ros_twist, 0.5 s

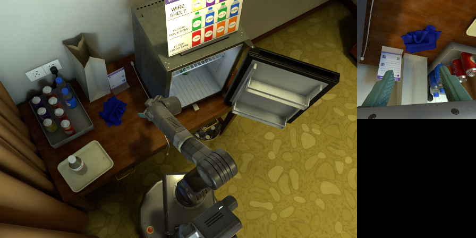R 418 210 1048, 34 45 -82, -80 59 -1, 66. Base. Camera -166 204 2343, 38 -10 -92, -6 -99 9

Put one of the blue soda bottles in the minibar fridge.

twist: {linear: {x: 0.078, y: 0.281, z: -0.019}, angular: {x: -0.04, y: 0.05, z: -0.49}}
gripper: {position: 0.066}
cmd_vel: {linear: {x: 0.000, y: 0.000}, angular: {z: 0.000}}
